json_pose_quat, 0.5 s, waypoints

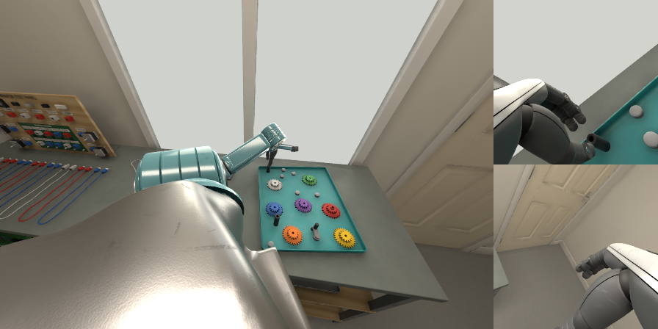R 459 -111 506, 0 0 -100, 100 0 0, 96, tips 15 -12 123, 21 106 124, 4 106 125. L 383 600 81, 0 0 -100, -35 -94 0, 28, tips 15 -26 125, 24 -68 125, 6 -68 125. Base. Head 71 42. Camera 93 79 577, 24 71 -66, 95 -32 0
{"right": {"position": [0.459, -0.111, 0.506], "rotation": [0.000, -0.707, -0.707, 0.000], "gripper": 0.096, "thumb": [0.015, -0.012, 0.123], "index": [0.021, 0.106, 0.124], "middle": [0.004, 0.106, 0.125]}, "left": {"position": [0.383, 0.600, 0.081], "rotation": [0.000, -0.984, 0.179, 0.002], "gripper": 0.028, "thumb": [0.015, -0.026, 0.125], "index": [0.024, -0.068, 0.125], "middle": [0.006, -0.068, 0.125]}, "base": [0.000, 0.000, 0.000], "head": [1.243, 0.727]}

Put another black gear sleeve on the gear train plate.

{"left": {"position": [0.383, 0.601, 0.040], "rotation": [0.000, -0.984, 0.179, -0.002], "thumb": [0.015, -0.025, 0.125], "index": [0.024, -0.068, 0.126], "middle": [0.007, -0.068, 0.125]}}
